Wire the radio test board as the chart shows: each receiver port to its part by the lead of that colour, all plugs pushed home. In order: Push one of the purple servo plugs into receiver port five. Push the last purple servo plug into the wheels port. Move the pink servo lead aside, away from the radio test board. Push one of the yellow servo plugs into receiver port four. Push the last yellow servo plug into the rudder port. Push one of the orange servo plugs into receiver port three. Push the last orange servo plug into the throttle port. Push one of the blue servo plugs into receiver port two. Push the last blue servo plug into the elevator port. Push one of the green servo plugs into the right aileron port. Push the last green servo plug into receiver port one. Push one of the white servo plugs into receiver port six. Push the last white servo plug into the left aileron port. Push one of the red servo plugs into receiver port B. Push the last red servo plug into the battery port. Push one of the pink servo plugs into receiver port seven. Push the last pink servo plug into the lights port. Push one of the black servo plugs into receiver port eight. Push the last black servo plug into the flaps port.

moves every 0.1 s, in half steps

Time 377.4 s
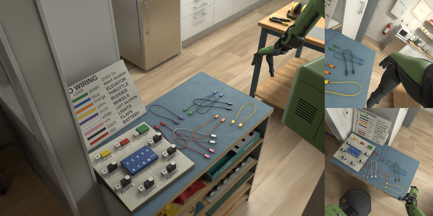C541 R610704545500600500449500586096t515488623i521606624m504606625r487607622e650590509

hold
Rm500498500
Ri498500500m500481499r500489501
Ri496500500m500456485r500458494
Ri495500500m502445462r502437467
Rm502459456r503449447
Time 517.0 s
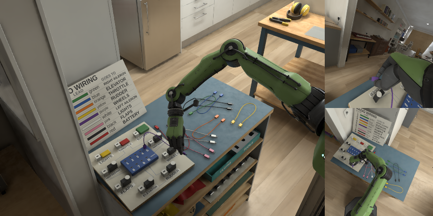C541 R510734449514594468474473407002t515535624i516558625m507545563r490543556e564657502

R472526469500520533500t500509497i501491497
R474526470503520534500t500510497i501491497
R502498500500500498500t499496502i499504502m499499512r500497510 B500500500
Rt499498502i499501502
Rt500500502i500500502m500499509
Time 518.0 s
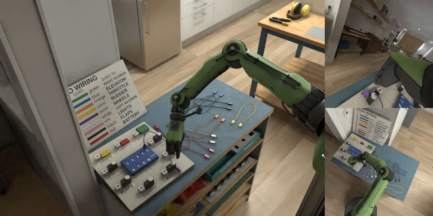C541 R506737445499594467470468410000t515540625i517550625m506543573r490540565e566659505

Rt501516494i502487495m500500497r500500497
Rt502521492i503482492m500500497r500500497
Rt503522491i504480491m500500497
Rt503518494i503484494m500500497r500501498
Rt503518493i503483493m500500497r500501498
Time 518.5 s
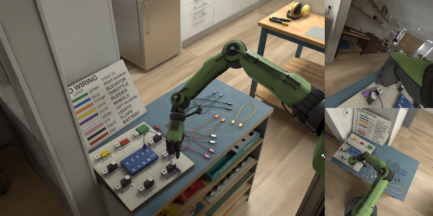C541 R506737445499595467470468410000t514541625i517550625m506543568r490541560e566659505

Ri503484493m500501498
Rt502514495i502488495
Rt502502499i500501500m500500502r500500502
Rt502503500m500499505r500499504
Rt504528488i505474487m500500502r500500502
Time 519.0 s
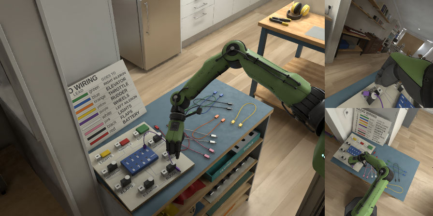C541 R506737445499595467470468410000t514541625i517552626m506543570r490541562e566659504

R498496502500498500500t504527488i505473487m500500499r500500499
R493482507503496495500t503516493i503484493m500500499r500500499
R486468513504496491500t503498498i499502499m500500504r500499503
R485464515504496489500t503488500i498512500m500500506r500499505
R491468514502496491500t502488500i498512500
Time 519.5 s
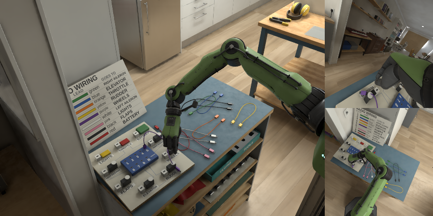C541 R504732447504595469471472408000t514540623i516554625m506544572r490540564e564655502

R496482509
R498492502r500500501
hold
Ri500501500
R500502500
R500512500e498510498
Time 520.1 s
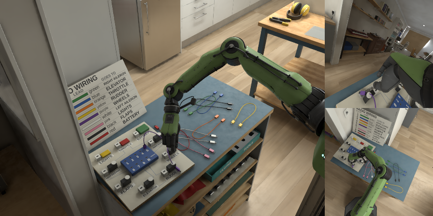C541 R503730449506595470472473408009t515530624i515563625m506544574r490540566e563654501

R500528500e498526498
R500544500e500540498
R500554500e500546500
R500558498e500550500
R500554498e500548500
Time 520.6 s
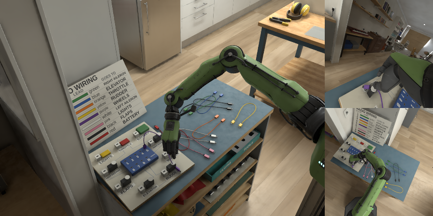C541 R504741449506595470472473408009t515530624i515563625m506544574r490540566e563664501

R498544498e500544498
R498528498e497534496
hold
R500500500
hold
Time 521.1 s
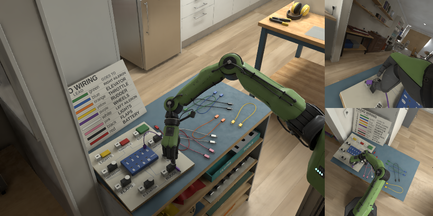C541 R503747448506595470472473408009t515530624i515563625m506544574r490540566e563671501

hold
hold
R503512493502502500500
R506524489504506499500
R506530487506508501500
